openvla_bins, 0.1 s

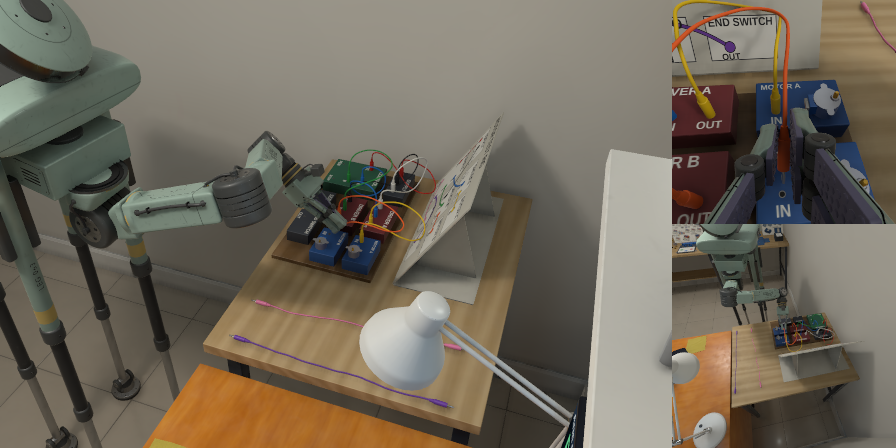R 5 -5 1582, 70 71 9, -44 54 -72, 9. Base. Camera 1059, 0 -79 -61

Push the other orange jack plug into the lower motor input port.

128 128 128 128 128 128 0 128 128 128
